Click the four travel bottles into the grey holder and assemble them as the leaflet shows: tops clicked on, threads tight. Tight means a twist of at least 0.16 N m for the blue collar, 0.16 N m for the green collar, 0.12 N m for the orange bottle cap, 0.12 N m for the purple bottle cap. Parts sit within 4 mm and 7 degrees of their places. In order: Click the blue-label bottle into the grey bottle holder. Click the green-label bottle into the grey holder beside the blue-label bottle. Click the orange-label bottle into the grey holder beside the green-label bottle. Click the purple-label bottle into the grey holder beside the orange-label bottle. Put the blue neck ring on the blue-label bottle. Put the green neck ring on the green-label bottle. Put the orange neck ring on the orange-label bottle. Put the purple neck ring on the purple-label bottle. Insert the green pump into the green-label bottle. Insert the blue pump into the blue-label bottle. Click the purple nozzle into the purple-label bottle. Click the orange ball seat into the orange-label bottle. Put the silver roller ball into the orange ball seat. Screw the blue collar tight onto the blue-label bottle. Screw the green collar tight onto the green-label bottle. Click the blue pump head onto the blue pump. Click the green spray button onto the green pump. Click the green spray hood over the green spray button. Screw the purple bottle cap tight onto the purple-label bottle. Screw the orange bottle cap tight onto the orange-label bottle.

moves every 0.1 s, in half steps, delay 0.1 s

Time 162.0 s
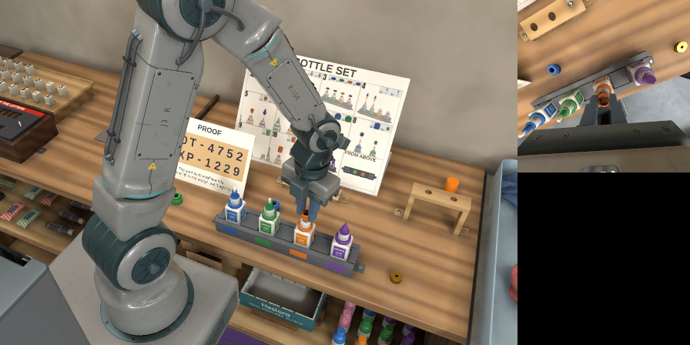C544 R524680407500600501573501432020e477550382

R500524500
R500524500
R500530500
R500530500
hold
hold
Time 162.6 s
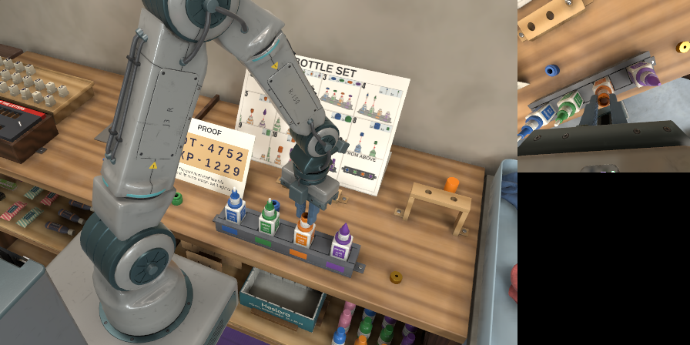C544 R524682407501600501573500432020e479551383

R500512500
R500498500
R500494500
hold
hold
R500494500500500500514
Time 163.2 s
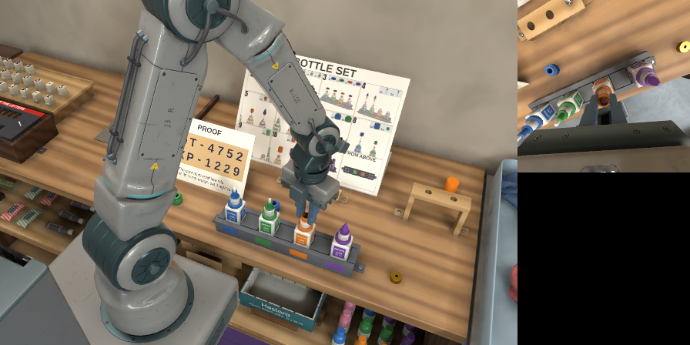C544 R524682407500600501573500432020e479551383

hold
hold
hold
R500498500
R500484502
R503470506
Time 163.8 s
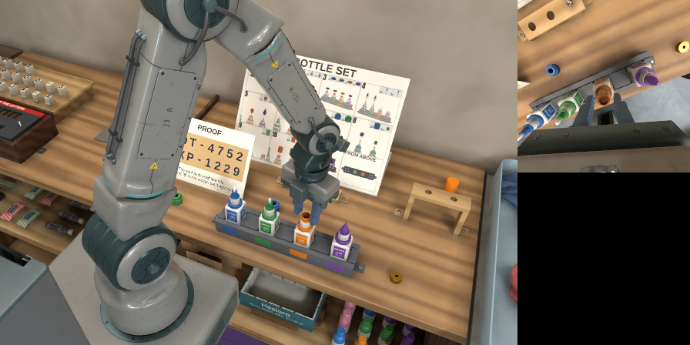C544 R524681407500600501573500432034e478551382

R512476523
R522498544
R536528573
R546548592
R551560605e556562591
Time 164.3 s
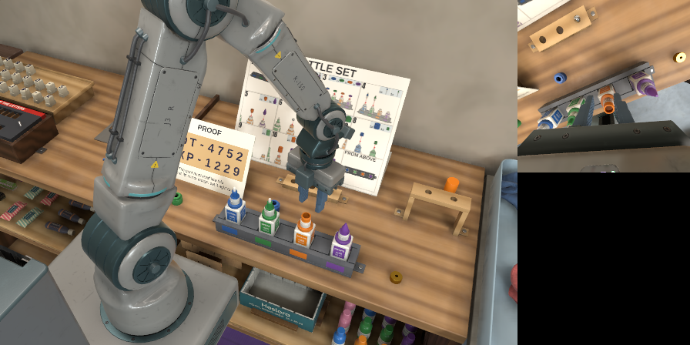C544 R528679416500600501573500432034e480553386

R553562607500500500500
R551562607
R551560601
R543550582
R529536561
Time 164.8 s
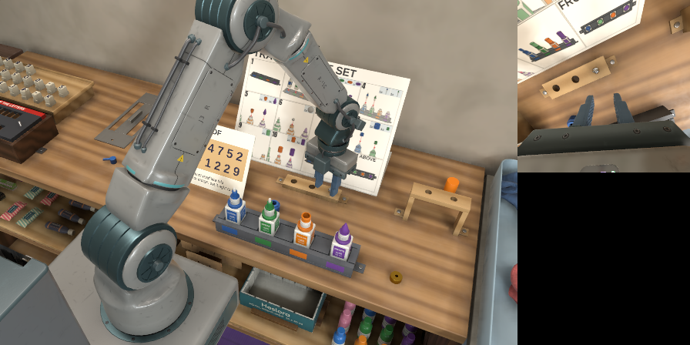C544 R541694442500600500573500432034e493570407

R515518533
hold
hold
hold
hold
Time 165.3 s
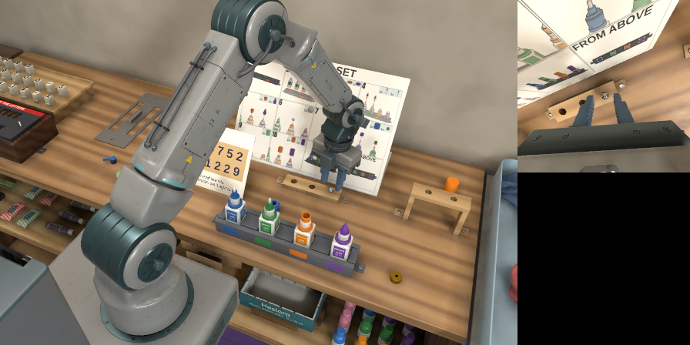C544 R545699450500600500573500432034e496576413

R500512496500500500497
R501522494
R500528496
R502522500
R500512500
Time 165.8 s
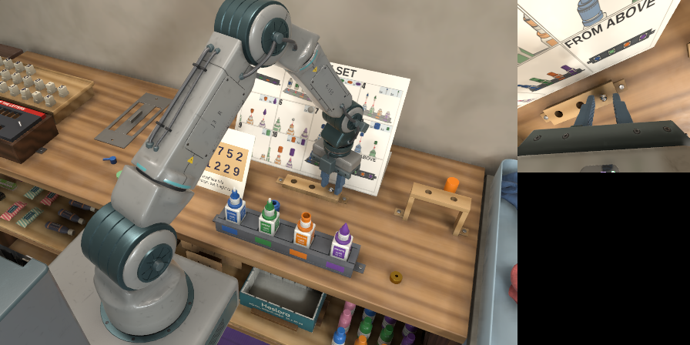C544 R545703449500600500573500432031e497578414

hold
hold
R500500500
hold
R500500500500500500482
hold
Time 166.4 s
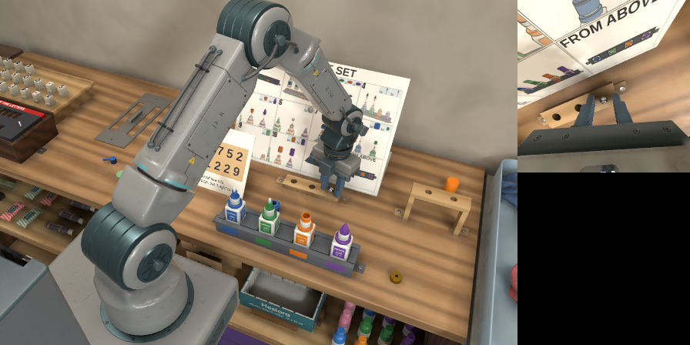C544 R545704449500600500573500432028e498579414

hold
hold
R500488498
R500468498
R492446481
R478436456
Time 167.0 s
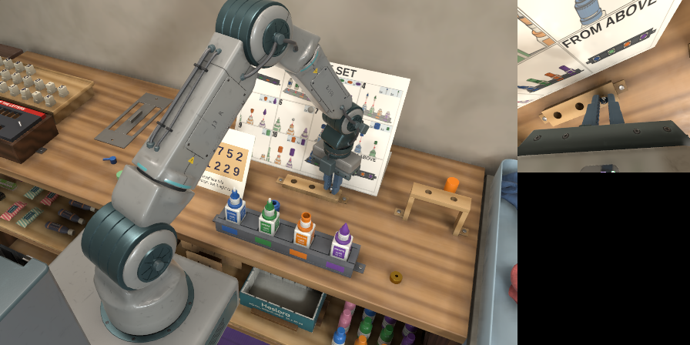C544 R545702449500600500573500432014e497578413

R462434426
R452438407
R447440397
R445442393
R447444395
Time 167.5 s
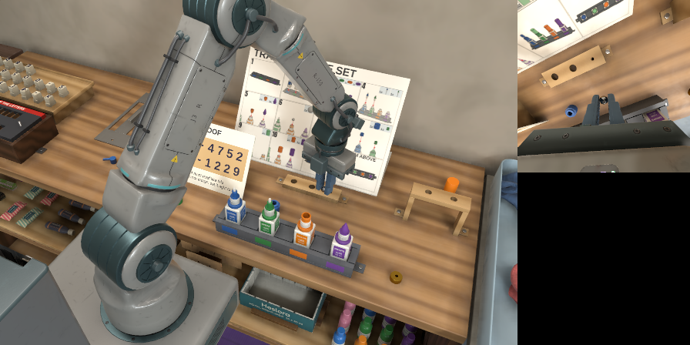C544 R535684428500600501573500432014e484558394

R450450401
R459466418
R471488441
R483504466
hold
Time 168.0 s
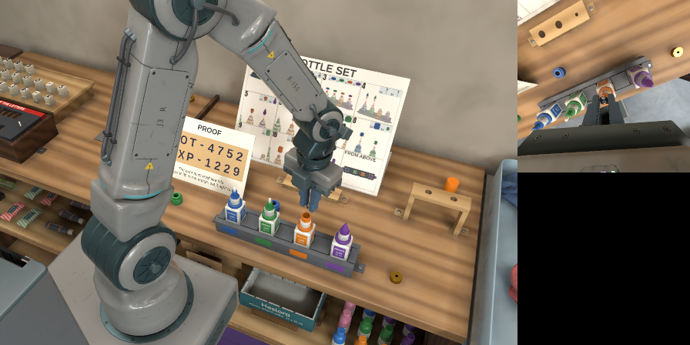C544 R525676409500600501573501432014e475550381

hold
R500500500
hold
R500502500
R500508500
R502514500
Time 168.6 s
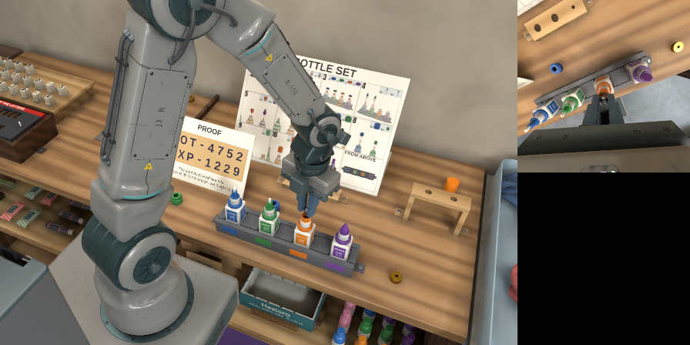C544 R524677407500600500573500432014e475550381

R502516500
R500514500
hold
R500504500
hold
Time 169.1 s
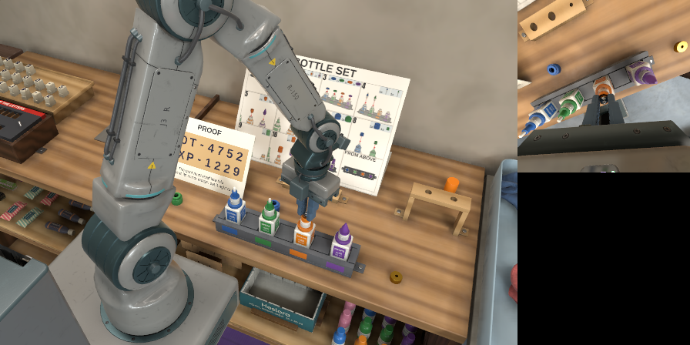C544 R524680407500600500573500432014e477551382

hold
R500502500500500500532
hold
hold
hold
R500490500
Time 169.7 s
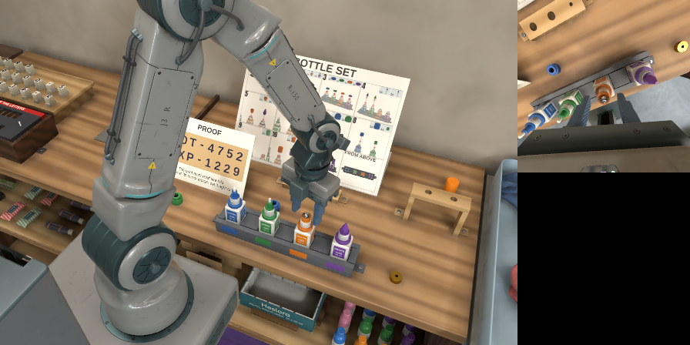C544 R524680407500600500573500432046e477551382

R500476502500498500500
R501472512500490500500
R504486528500476500500
R504514551500456500500
R498542572498434500500
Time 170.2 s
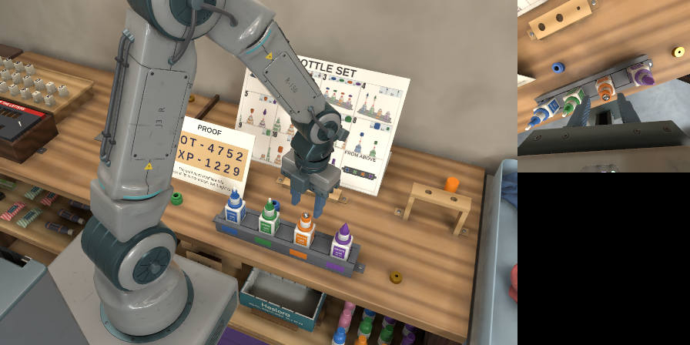C544 R524676410500600501578500437046e475550381

R484562587498414500500
R468572594500402500500
R450574586500400498500
R439572573502406498500
R439560555502424500500
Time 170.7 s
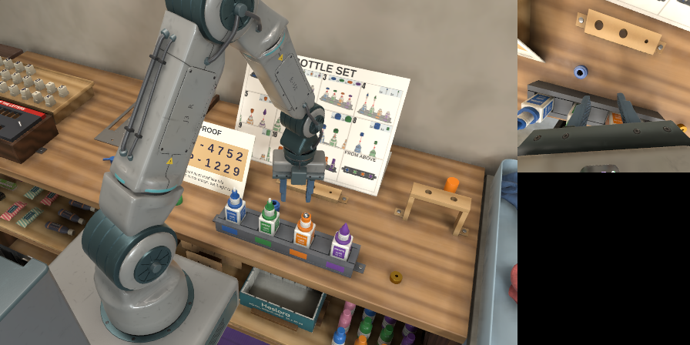C544 R519691430500600499600500505046e485558395

R453544534502448500500
R470524517500470500500
R485510509500486500500
hold
hold
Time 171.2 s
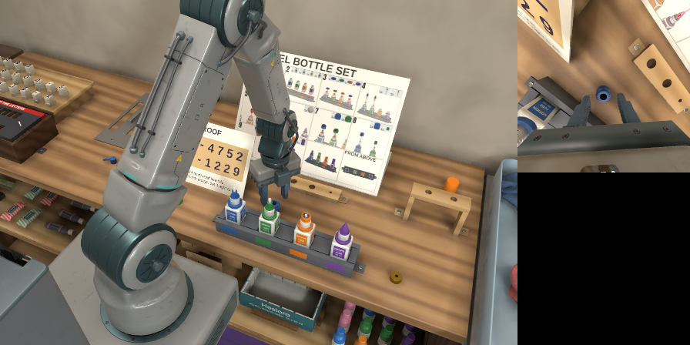C544 R508700438500600500589500546046e487564403

hold
R500516498
R500534496
R500540496
R500530500
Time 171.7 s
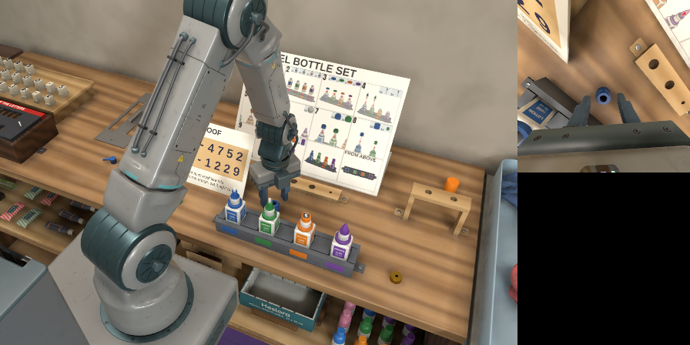C544 R508704438500600500589500546046e488565405

R500516500
hold
R500502500
hold
hold
hold
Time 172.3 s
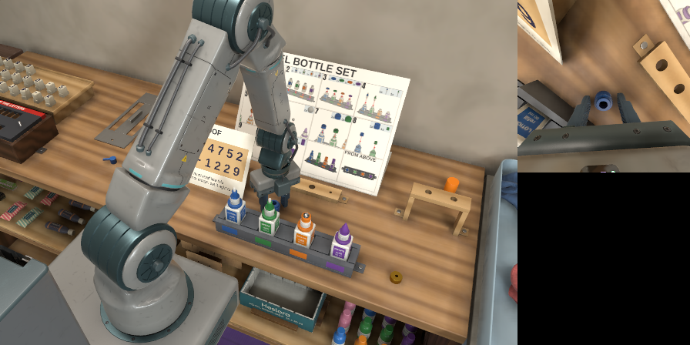C544 R509708438500600500589500546046e490568407

R500498500500500500480
hold
R500500500
hold
R500496500
R498478498500496500497
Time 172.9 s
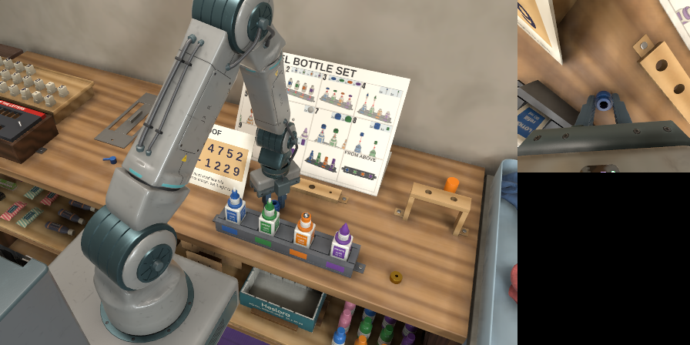C544 R509708438500600500589500546029e490568407

R494456497500488500500
R485428491500464500500
R475412486500438500500
R466410481500416500500
R462420479500404500500
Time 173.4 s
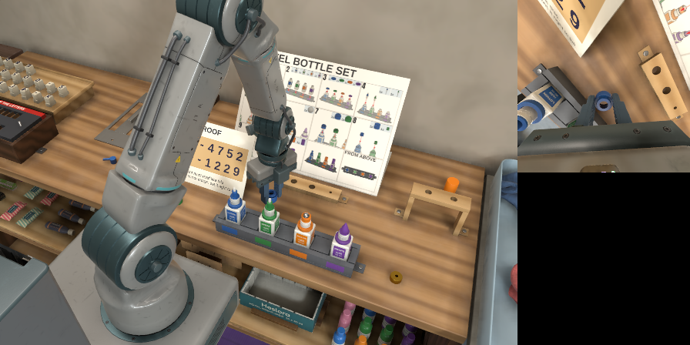C544 R505693436500600500571500570029e484557393

R460430476498398498500
R460438476498396498500
R458444476498396500500
R458450476500396502500
R458458476500396502500
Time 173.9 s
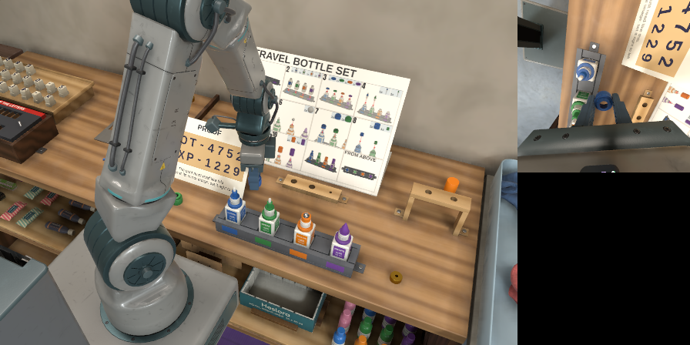C544 R495676430501600500491500600029e473548377

R460466478500398500500
R464484481498406500500
R469504483498422500500
R481528490500448500500
R490540495500474500500
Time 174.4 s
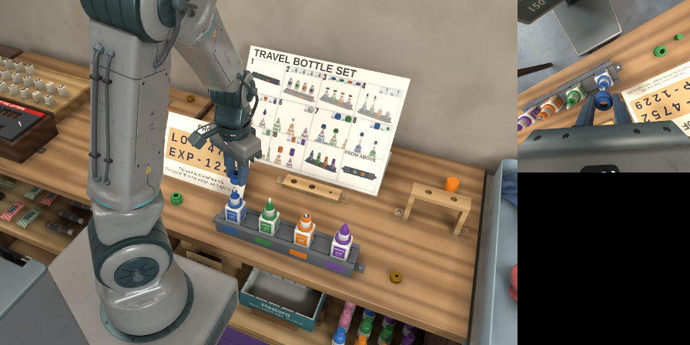C544 R487671425500600500427501568029e467546371

R498532500
hold
hold
hold
hold
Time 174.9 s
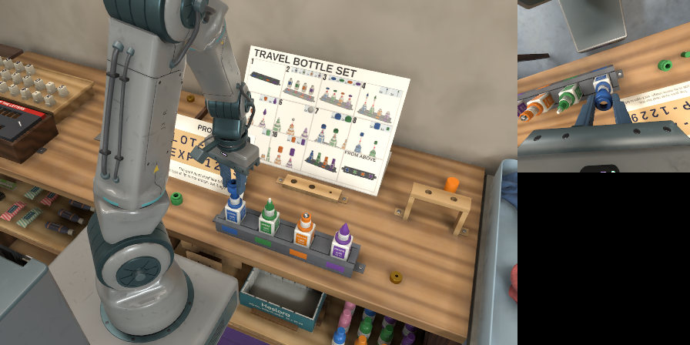C544 R485677425500600500419501559029e471547374

R500516498500500502500
R500532496
R502532498
R502516500
R500506500500500500500
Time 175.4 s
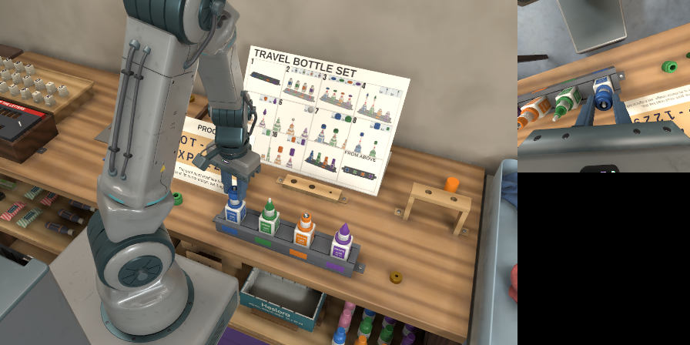C544 R486682424499600499419500559029e476549377

R500506500
R500506502
hold
hold
R500496502
R500490500
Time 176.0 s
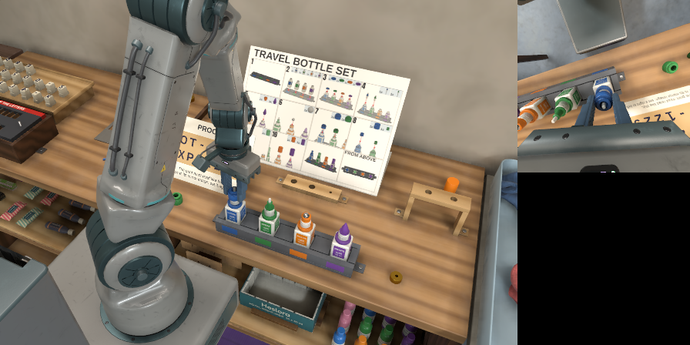C544 R485682424499600499419500559029e477549378

R500490500
hold
hold
hold
hold
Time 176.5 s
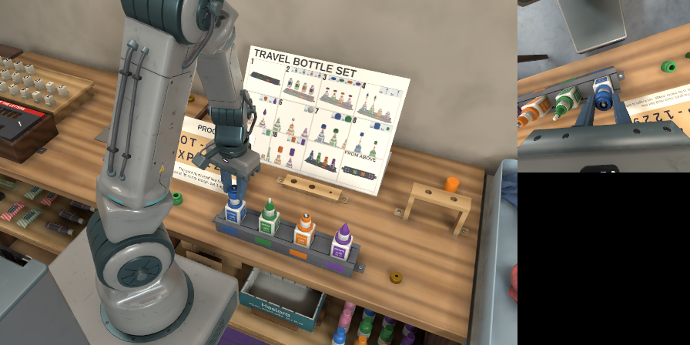C544 R485681425499600499419500559029e475549377

R500502500
R502504502
R502506502
R502508500
R502506500
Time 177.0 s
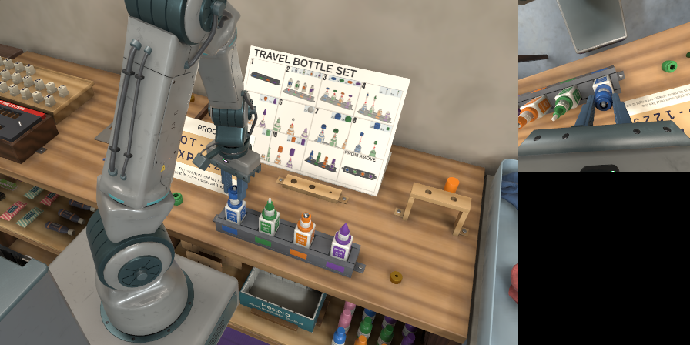C544 R486682425499600499419500559029e476549377

R502508502
R498504502
hold
R498504498
R500504496
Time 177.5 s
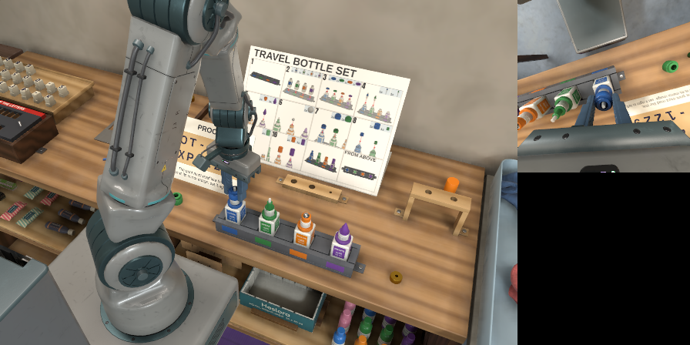C544 R486682425499600499419500559029e477549378

R500504498
R500504500
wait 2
R500498500
R498492500
R498490500
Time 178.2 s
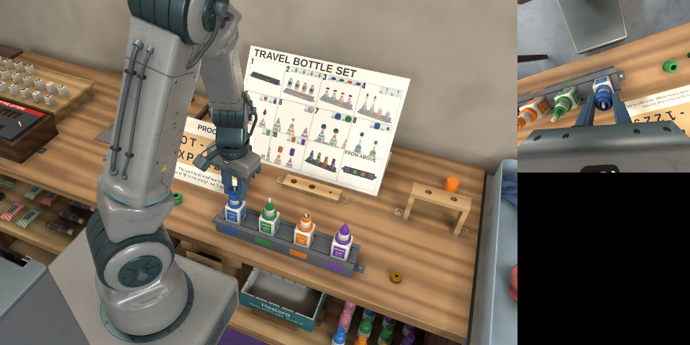C544 R486682425499600499419500559029e477549378

hold
hold
hold
R500500498
R500500498502500498500
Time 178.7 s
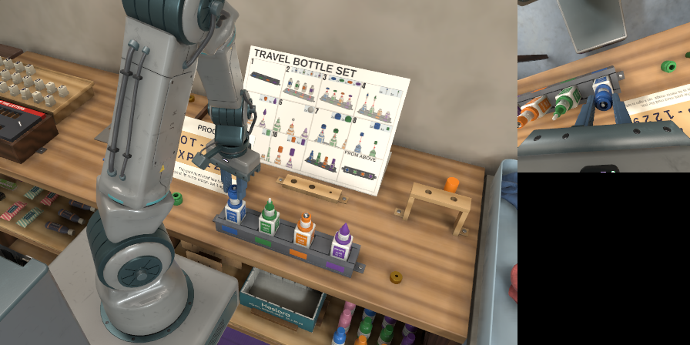C544 R485681425499600499419500559029e476549377

R500502498
R500506500
R502506502
R504504504
R500502502
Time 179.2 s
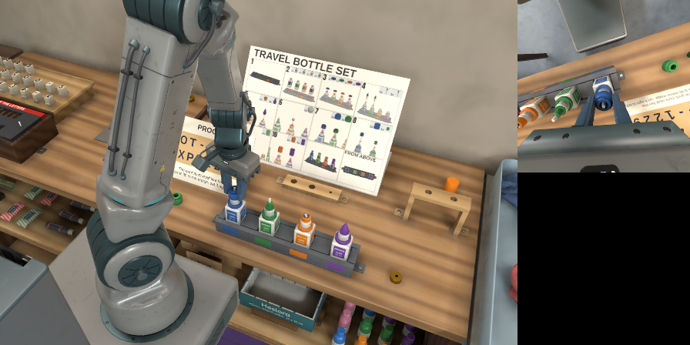C544 R486682425500600500419500559029e476549377

R496502498
R496502496
R501500494
R502502498
R502502502
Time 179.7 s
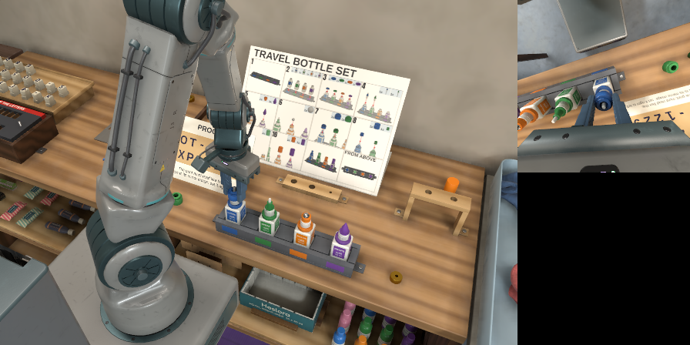C544 R486682424500600500419500559029e476549377

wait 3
R500504500
R500506500
hold
hold
R500498500
R500490500
R500488500
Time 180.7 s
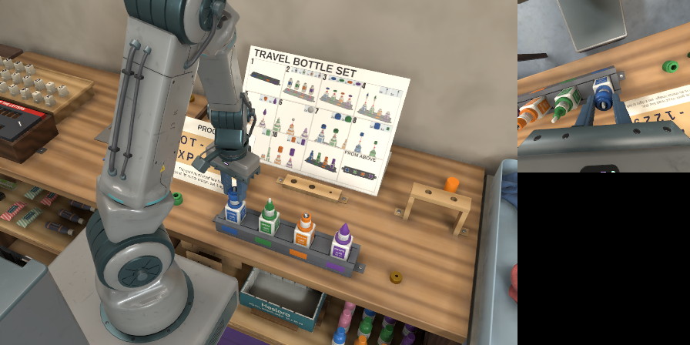C544 R486682424500600501419500559029e476549377

hold
hold
hold
R500500502
R500502502
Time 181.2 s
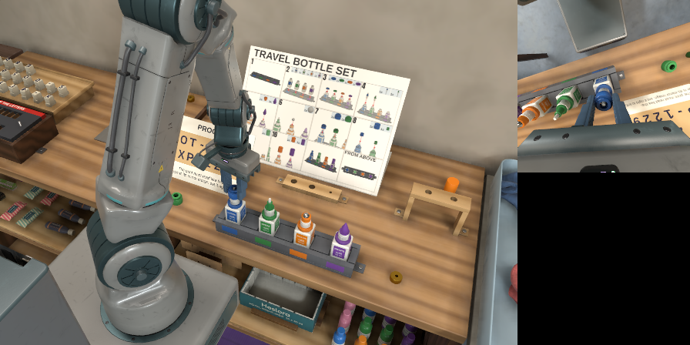C544 R486681424500600500419500559029e475549376

R500504502
R500506500
R500508500
R500510500
hold
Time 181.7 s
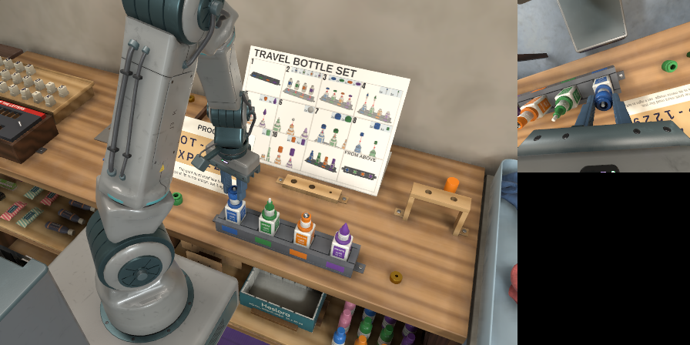C544 R486682425500600500419500559029e476549377

hold
hold
hold
R500506500
R500510500500508500500
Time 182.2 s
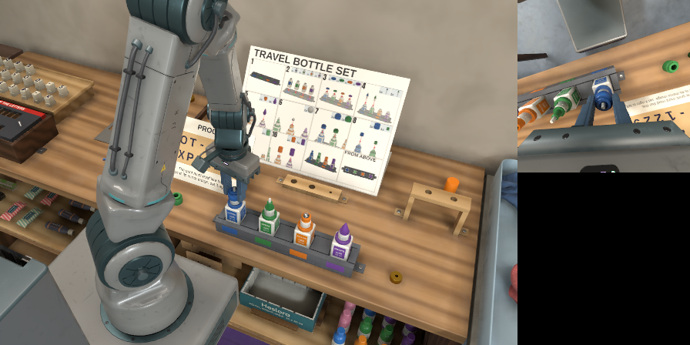C544 R485683425500600500419500559029e476549378

R500510500500548500500
R500504500500590502500
R500502500500616502500
R500502500500622502500
R500502500502624500500
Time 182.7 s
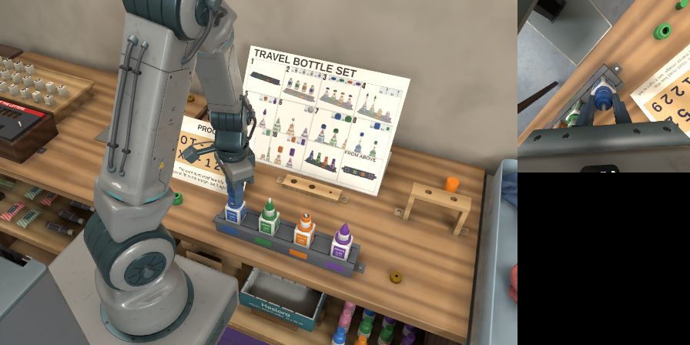C544 R486684425500600500468500595029e475549381

R500502500502624500500
R500502500502624500500
R500502500502622500500
R500502500502622500500
R500502500502622502500
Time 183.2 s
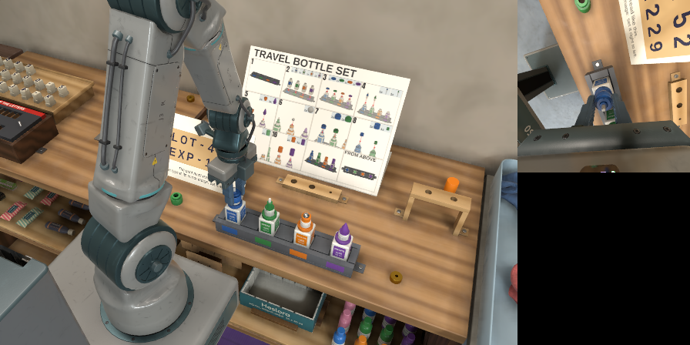C544 R486684424500600500567500574029e469549383

R500502500502624502500
R498502500500624500500
R498502500500622500500
R498502500500622502500
R498502500502622502500
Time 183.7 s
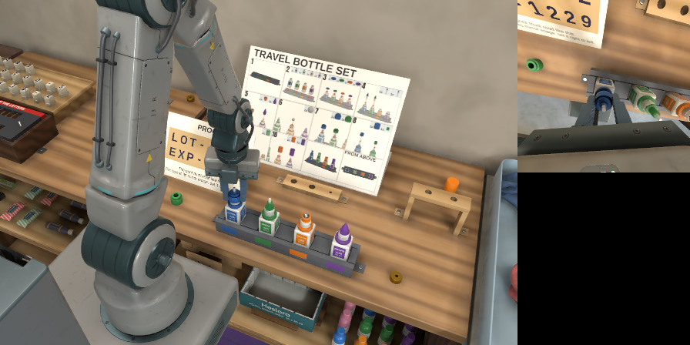C544 R485684424500600500598500478029e465549386

R498502502502616502500
R498502502500576502500
R500502502500532502500
hold
hold
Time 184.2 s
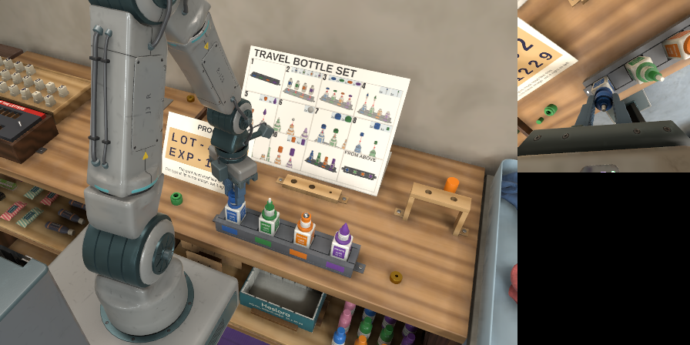C544 R485684424500600499564500423029e462549388

R500502502502546500500
R500502502502592500500
R500502502502620500500
R500502502502622502500e477504516
R500502502502622502500
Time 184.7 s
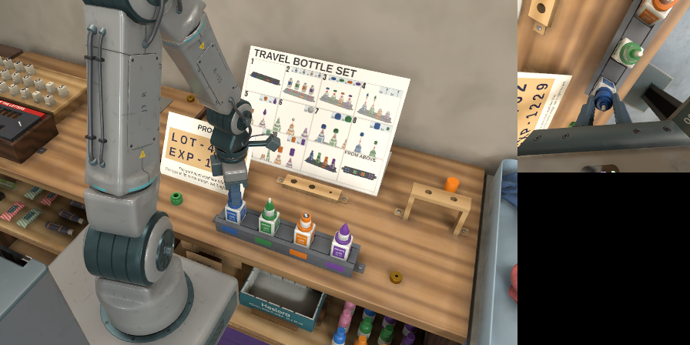C544 R485684424500600500508500400029e459549389

R500502502502622502500
R500502502502624500500
R500502502500624500500
R500502502500622500500
R500502502502622502500
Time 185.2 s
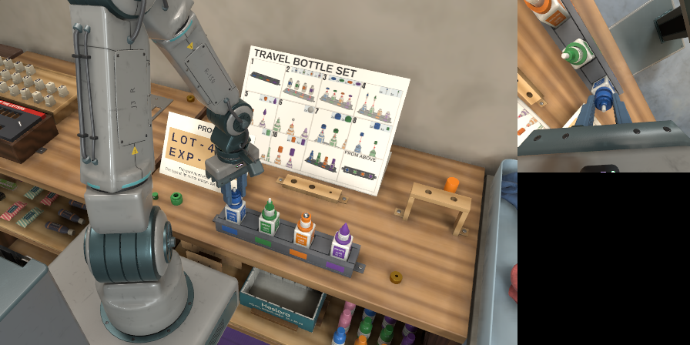C544 R486684425500600499412500453029e452550394

R502502502502622500500
R500502502500622500500
R500502500500622502500
R502502500502624502500
R500504500500624502500e446524540
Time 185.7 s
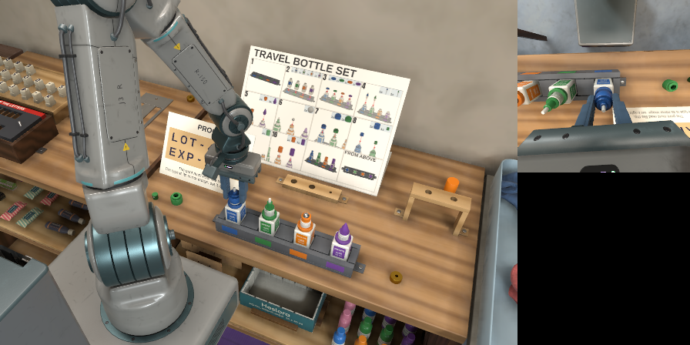C544 R486685425500600500411500545029e446552398

R500504500500614500500e419542559
R500502500500574500500e429538550
R500502502500532500500
hold
hold
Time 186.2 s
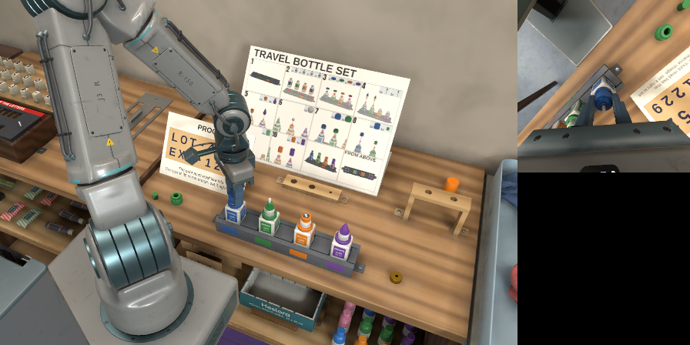C544 R486685425500600500457500590029e432559407

R500502502500498500515
hold
hold
hold
R500500498500492500500
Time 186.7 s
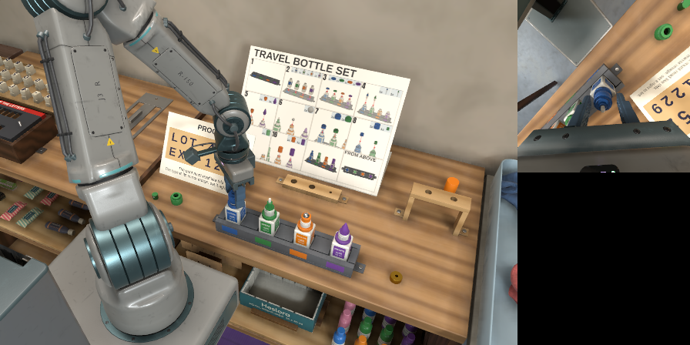C544 R486685425500600500457500590044e432559407

R500500498500454500500e502498498
R500500498500410500500
R500500498500384500500
R502498500500378500500
R502498500500378500500
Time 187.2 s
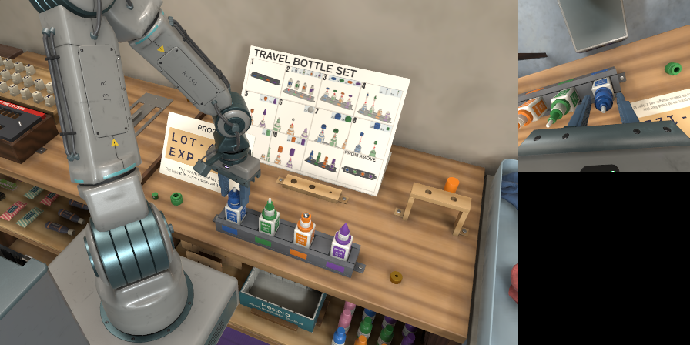C544 R486685424500600500413500549044e436557404

R500500502500378498500
R500500500500378498500
R500498500500378500500
R500498500500378500500
R500500500500378500500
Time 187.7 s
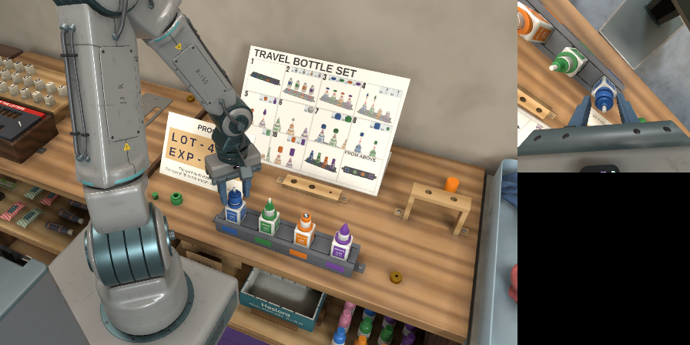C544 R486685425500600500421500439044e448551396

R500500498500378500500
R500500500500378500500
R500498500500378500500
R500498500500378498500
R500500500500378498500
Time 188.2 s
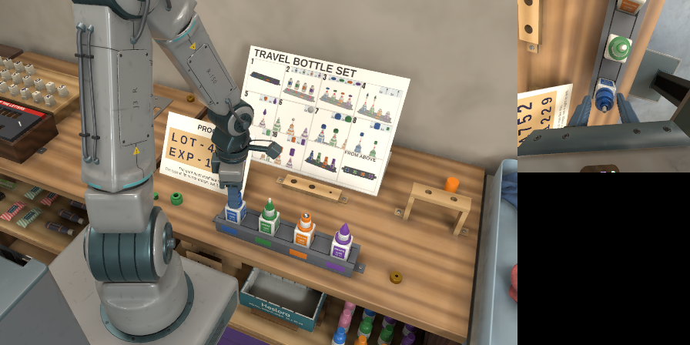C544 R486685425500600500504500400044e454550393

R500500500500378500500
R500500500498378500500
R500498500498378500500
R498500500500378498500
R500500500500378500500
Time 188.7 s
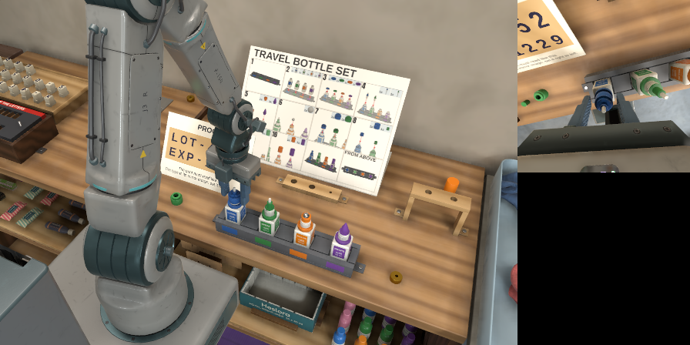C544 R486684425500600500589500454044e460549389

R500500498500378500500
R500498500500378500500
R500498500500378498500
R500500500500378498500
R500500500500378498500
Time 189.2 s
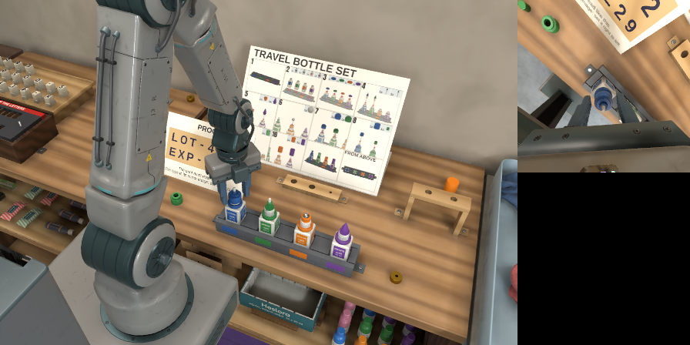C544 R486684425500600500583500555044e464549386

R500500500500378500500
R500498500498378500500
R500500498498378500500
R500500500500378498500
R500500500500378500500
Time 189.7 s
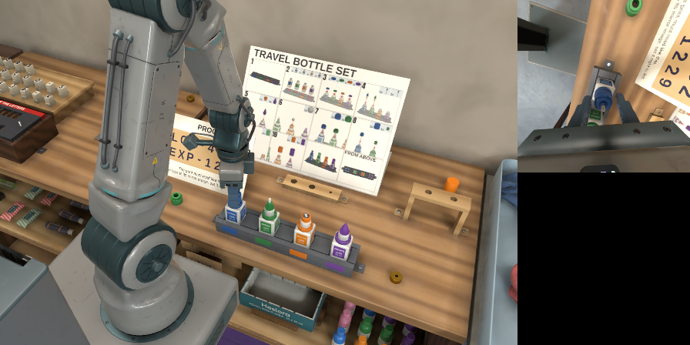C544 R485684425500600499493501600044e469549384

R500500500500378500500
R500500500500386500500
R500500500500424500500
R500500500500468500500
R500500500
